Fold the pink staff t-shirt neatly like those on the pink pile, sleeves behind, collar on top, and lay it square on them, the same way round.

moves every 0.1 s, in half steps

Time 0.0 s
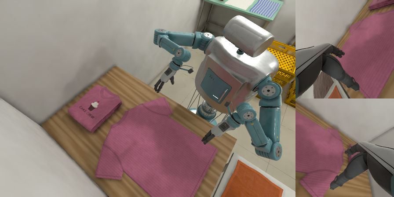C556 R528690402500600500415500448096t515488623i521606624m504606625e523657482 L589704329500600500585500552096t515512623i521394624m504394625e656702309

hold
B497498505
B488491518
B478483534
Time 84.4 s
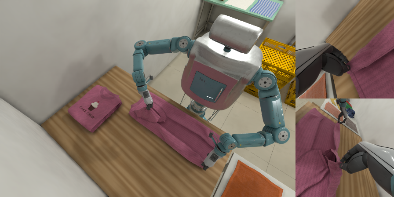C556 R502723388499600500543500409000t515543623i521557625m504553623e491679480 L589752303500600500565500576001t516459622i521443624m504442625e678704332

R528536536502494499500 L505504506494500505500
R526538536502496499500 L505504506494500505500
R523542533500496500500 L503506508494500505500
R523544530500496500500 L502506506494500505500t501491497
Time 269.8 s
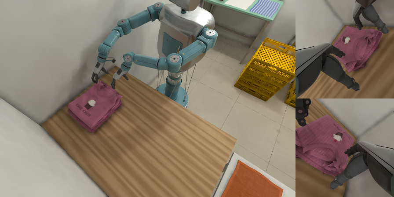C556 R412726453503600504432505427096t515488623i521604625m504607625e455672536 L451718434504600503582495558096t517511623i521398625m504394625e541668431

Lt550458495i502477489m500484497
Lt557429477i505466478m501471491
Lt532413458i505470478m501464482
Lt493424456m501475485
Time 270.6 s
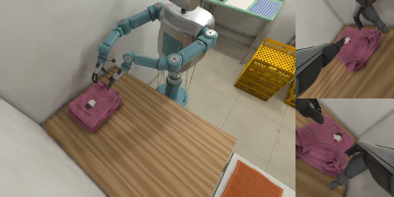C556 R412726453503600504432505427096t515488623i521604625m504607625e455672536 L451718434504600503582495558028t557397575i526362604m505347603e541668431

Rt521512502i501509496m500504499 Li500496496
Rt550542495i502519490m500517496
Rt558571477i504531479m500531489 Lt500499500
Rt532588457i505531476m500533485 Li501497496
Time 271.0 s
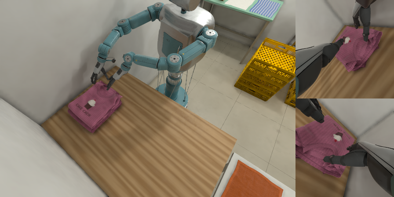C556 R412726453503600504432505427074t576541610i524627613m504632618e456672536 L451718434504600503582495558029t556396575i526358599m505347602e541668431

Rt493576457i503521482m500523486 Li501497496
Rt478544475i502509491m501514489 Lt500500499
Ri500502497m501509491 Li500497496
Rt490506498i501504495 Li500498497
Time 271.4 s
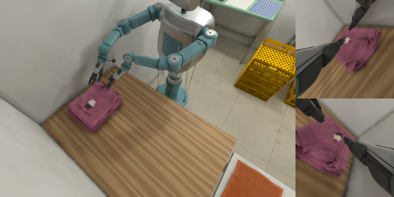C556 R412726453503600504432505427030t560600576i526638603m505652603e455672536 L451718434504600503582495558029t556396574i527358599m505347602e541668431

R499500498t494504499 L499500498498500501500
R492500493497500502500 L495502494495500504500
R487500487494500505500 L489504486495500507500i500497496
R480502480490502510500t501500500 L484506480493500511500
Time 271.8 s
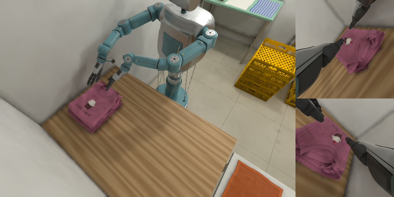C556 R410726451501600501431501427029t556603575i527640601m505654602e456672535 L449719432501600500582499558029t556396574i526358599m505347602e541668431

R475504474487502513500t499501500 L481508472490502516500t499500501
R472506471484502515500t500500499i500503496 L477514467486502518500
R471510472481502518500t501500499 L477520467486502521500i501498498
R472514477482502519500 L478524472486502521500i501497496
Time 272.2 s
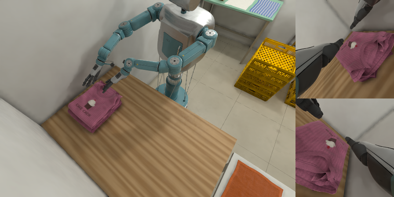C556 R403727445489599489431484429029t557603574i526640601m505654602e458674532 L444722425487599491581516556030t555396575i527357598m505347602e542671430

R474516480482502519500 L481524472484502522500i500498497
R479516483481502518500t499501500 L485528474484502522500i500499498
R485520487481502518500 L487530480484502522500i500501501e509524498
R487520490482502519500 L490532485486502521500i500501501
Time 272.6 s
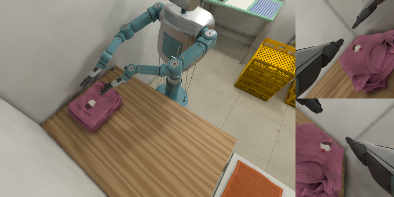C556 R398731442476594476433466434028t556604574i526640601m505654601e460679532 L440728420471594481578535552030t555396575i527356596m505347602e544677430

R491522492482502519500 L491534489486502521500
R495524494481502518500 L495536491484502522500
R498526497481502518500 L496538495486502521500
R498528501485502514500 L499538498490502516500
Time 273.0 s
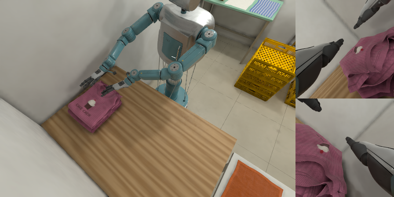C556 R397736440464586465438450440028t556604574i526640601m505654601e463688533 L439735418458586473573551547030t555396575i527357597m505347602e546685431

R501532504492500509500 L501540502493502511500
R505540509497500505500 L504544502
R510548513 L507548502
R512550516 L508548507498500501500
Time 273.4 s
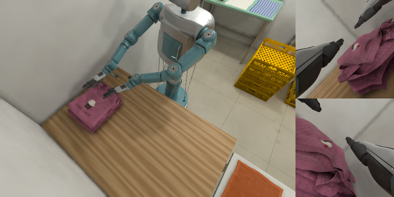C556 R398745442462584462439446442028t556604574i526640601m505654601e467695533 L439745418454584471571554545030t555396575i527357597m505347602e547691435

R514546517 L509544508
R510536515e509518508 L508534507
R507524509e505510503 L505522503
R504512505 L502512503
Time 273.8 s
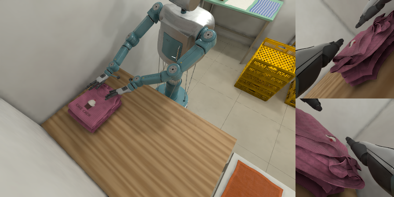C556 R400751445461584462439446442028t556604574i526640601m505654601e469699535 L441751419454584471571555545030t555396575i527357597m505347602e547695439

hold
R500500500
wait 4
R499500498
hold
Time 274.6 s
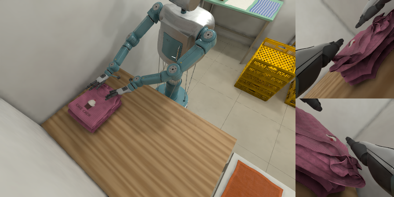C556 R400752445461584463439446442028t556604574i526640601m505654601e469699535 L441751420454584471571555545030t555396575i527357597m505347602e547696439

hold
hold
hold
Re506506498
Re513514497
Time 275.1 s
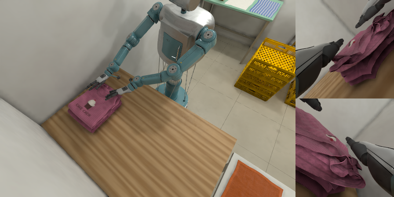C556 R400751444461584462439446442028t556604574i526640601m505654601e470700534 L441751419454584471571555545030t555396575i527357597m505347602e547696439

Re516516495
Re518516494
R500500500
Re517512492
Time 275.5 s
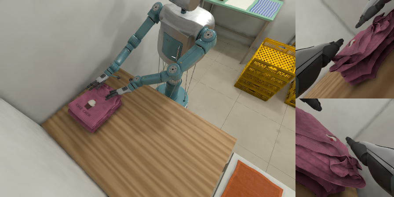C556 R400752445462584463439446441028t556604574i526640601m505654601e473702533 L441752419454584471571555545030t555396575i527357597m505347602e547696439

hold
Re518512491
hold
Re519508488
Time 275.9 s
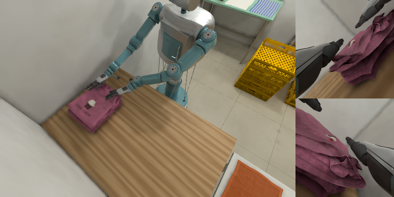C556 R400752445462584462439446442028t556604574i526640601m505654601e476705531 L441752420454584471571554545030t555396575i527357597m505347602e547696439

hold
Re516506488
hold
Re516504488
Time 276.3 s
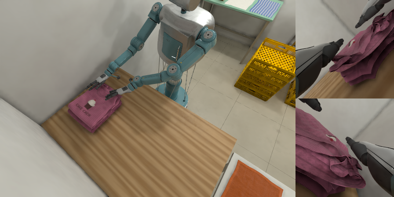C556 R400752444462584462439446442028t556604574i526640601m505654601e479706529 L441752420454584471571554545030t555396575i527357597m505347602e547696439

R500502500 L500502500
R503508500 L501506502
R501510504 L501510502
R501512504 L501512502
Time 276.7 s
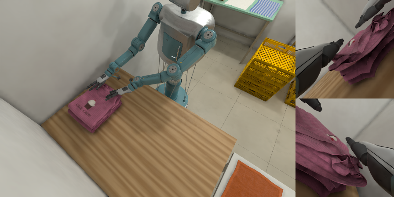C556 R401753445462584462439446442028t556604574i526640601m505654601e481706528 L441753420454584471571554545030t555396575i527357597m505347602e547696440

R502512503 L501512502
R502510503 L501512502
R502510503 L501510504
R502512503 L502510503
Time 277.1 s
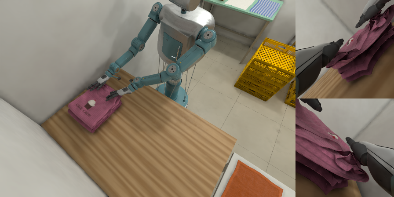C556 R401755446461584463439446442028t556604574i526640601m505654601e481706528 L441755420454584471571555545030t555396575i527357597m505347602e547697442

R502512503 L501512502
R501510502 L501512502
R502510503 L501510502
R502510503 L501510502
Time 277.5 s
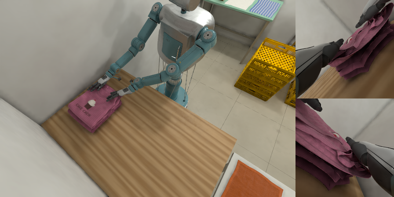C556 R402758446461584463439446442028t556604574i526640601m505654601e481706528 L442757420454584470571555545030t555396575i527357597m505347602e546698444

R502512503 L501512502
R501510502 L501512502
R502512503 L501512502
R502510503 L501512502
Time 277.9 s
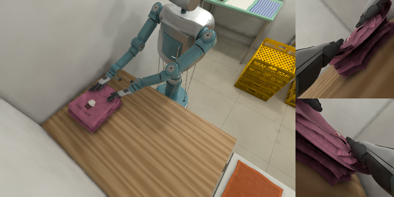C556 R402760447461584462439446442028t556604574i526640601m505654601e480706528 L442760421454584471571554545030t555396575i527357597m505347602e546699446

R502512503 L502510503
R502512503 L501510504
R502510503 L501510502
R502512503 L501510502
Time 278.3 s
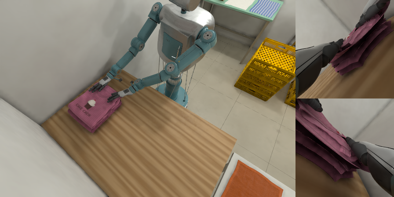C556 R403762447461584463439446442028t556604574i526640601m505654601e480705527 L442762421454584471571554545030t555396575i527357597m505347602e545700448

R502512503 L501512502
R501510502 L501512502
R501510502 L501512502
R502512503e486468483 L501510502
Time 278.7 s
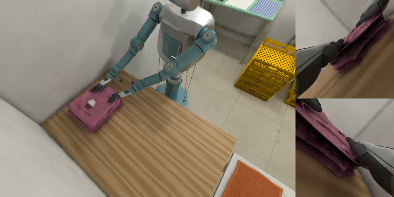C556 R403764448461584462439446442028t556604574i526640601m505654601e479703526 L443765421454584470571555545030t555396575i527357597m505347602e544700452

R504512505e486470483 L500510503
R505510503i500503495e494484492 L501510502e483496544
R505510503i500504495 L502510503e483496546
R502506503i501504494 Le489498529
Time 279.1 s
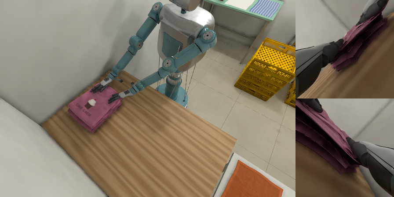C556 R404766449461584462439446442029t556604574i526642599m505654601e477699524 L443767422454584471571555545030t555396575i527357597m505347602e541700460

Rt499500501i500501497
Ri501502496
R500500500i500502496
Rt501499500i501502495
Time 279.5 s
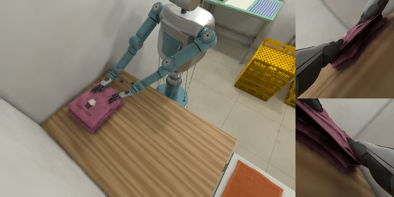C556 R404767449461584463439446442029t555604575i527642599m505654601e477699524 L443767422454584471571555545030t555396575i527357597m505347602e541700461

Ri501502494
Ri500502496
Ri500500501
Ri500500502
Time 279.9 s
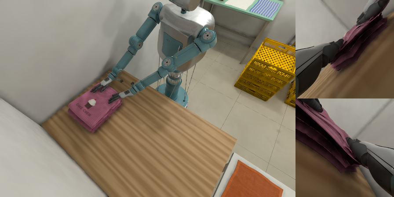C556 R404767449461584462439446442031t556603574i527645594m505654601e477698524 L443767422454584471571555545030t555396575i527357597m505347602e541700461

Ri500499503
Rt500501500
hold
Rt499501500
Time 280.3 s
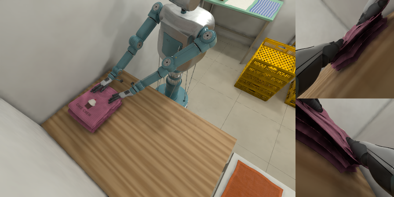C556 R404767449461584462439446442030t556604574i527644597m505654601e477698524 L443767422454584471571555545030t555396575i527357597m505347602e541700461

hold
hold
Rt501499500
hold
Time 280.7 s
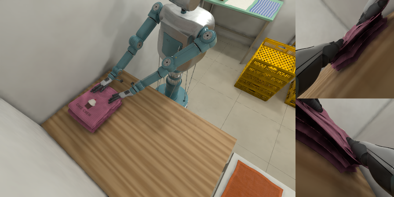C556 R404767449461584462439446442030t556604574i527644597m505654601e477698524 L443767422454584470571555545030t555396575i527357597m505347602e541700461

Rt501500500
hold
Rt499500500
hold
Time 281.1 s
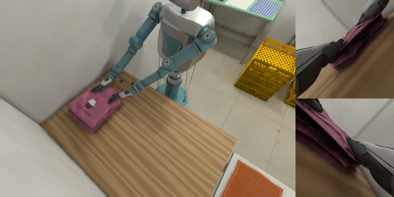C556 R404767449461584462439446442030t555604574i527644597m505654601e477698524 L443767422454584471571554545030t555396575i527357597m505347602e541700461

hold
Rt500500501
hold
hold
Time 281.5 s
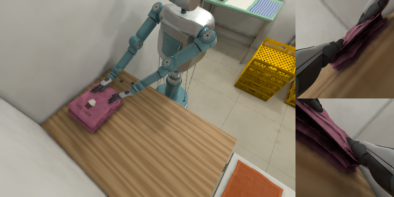C556 R404767449461584462439446442030t556604575i527644597m505654601e477698524 L443767422454584471571554545030t555396575i527357597m505347602e541700461

hold
Rt501500500
hold
Rt499500500
Rt497501500
hold
Rt499501500
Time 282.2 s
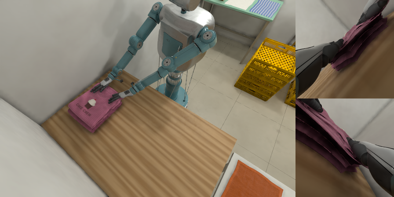C556 R404767449461584462439446442030t554604575i527644597m505654601e477698524 L443767422454584471571554545030t555396575i527357597m505347602e541700461

Rt502499500
hold
Rt498501500
Rt499501500
Rt501500500
hold
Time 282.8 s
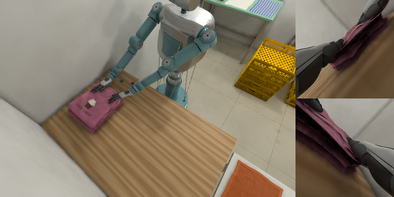C556 R404767449461584462439446442030t556604574i527644597m505654601e477698524 L443767422454584471571554545030t555396575i527357597m505347602e541700461

Rt502499500
Rt502499500
Rt500500499
Rt499500500
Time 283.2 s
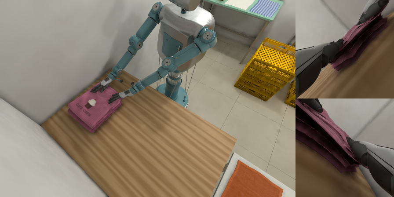C556 R404767449461584462439446442030t556604574i527644597m505654601e477698524 L443767422454584471571554545030t555396575i527357597m505347602e541700461

R500502500 L499502506492506496500
R500504500t499500500e501508502 L499504506496504498500
R500508500e500506500 L499508498504496502500
R499510498e499508498 L501508494e508514481
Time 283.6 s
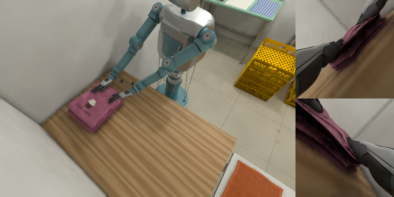C556 R404768449461584462439446442030t555604574i527644597m505654601e477699524 L443768422454584470571555545030t555396575i527357597m505347602e541701461

R499510498e501514502 L499510496503498500500e513520477
R499508498e500512500 L500508497e515522486
R498510501m500499501e502516503 L502508499t501500499m499500500e513526495
R498510501i500499499e506524508 L500508500e513526500
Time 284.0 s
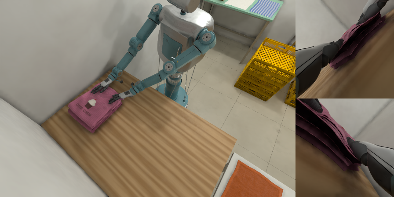C556 R403769449461584462439446442030t555604574i527644597m505654601e477702524 L443769422454584470571555545030t555396574i527357597m505346601e543704457

Rt499500501m499499501e507526509 L500506497e510522503
Ri500500499e505516506 Le505514503
Ri500500498e502508503 Lm499501501
Rt500500501i500500498e500502500
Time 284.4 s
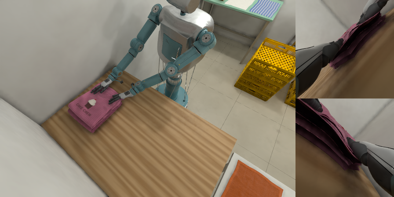C556 R403770448461584462439446442029t555604574i527642599m504653602e479706525 L443770422454584470571555545030t556396574i527356597m505346601e544707457

Ri500500497e500500500 Lt500500501
R500504500e499500498
Ri500503492
Ri500503494
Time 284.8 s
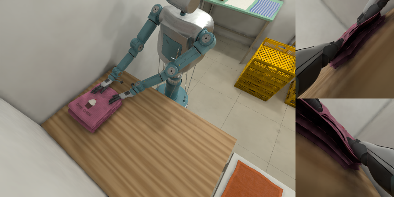C556 R404770448461584462439446442030t555604575i527644593m504653602e479706525 L443770422454584470571555545030t556396574i527356597m505346602e544707457

Ri500501498
Rt499500500i500500502 Lm498501501
Ri500499504m500499501
R499498498t500500499i500498504 L500498500
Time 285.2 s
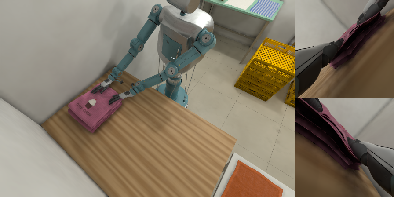C556 R403770448461584462439446442030t555604574i527644595m504653602e479706525 L443770422454584470571555545030t556396574i527356597m504347602e544707457

R499490498500502500500i500498504 L500492500t501501500m499501501
R500480500i500499502m501500501 L500482500502500499500
R498470501502504499500 L502468499t499500500m500500501e530522479
R496458498502506499500t501500501m501500500 L500456497502498499500t499499500e529516469
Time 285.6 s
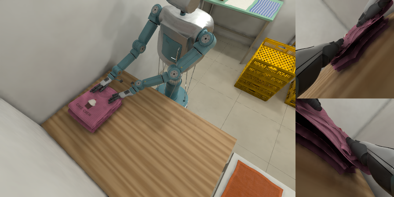C556 R403765448461585464438447443029t555604574i527643597m505653603e483712528 L443765422455584471571554545030t556397574i527357597m503347602e549711454

R496448495502506499500m500500499e517520509 L501450502503500498500m501500500e527510463
R495446497503506498500e505514513 L501446502503500495500e522500460
R493442495505504493500t499500500e490500510 L501442502505500491500e512488460
R495444494510502490500e481490505 L501444502509498488500t501500500e504482466
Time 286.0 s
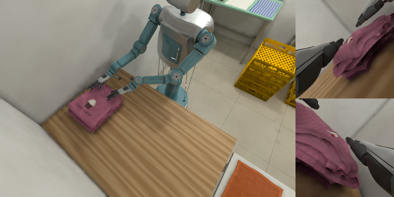C556 R402753448463587468434451443029t555604574i527643597m505653601e484714530 L444753422459587473573549547029t555396574i527357597m504347603e553711446

R497442490511500489500 L503446500510498487500e496480472
R499444488510500487500 L501446502510498487500t499500500e493478478
R499442486510500487500 L503442500510496487500t497499500
R500442484511498489500 L501444502509496485500
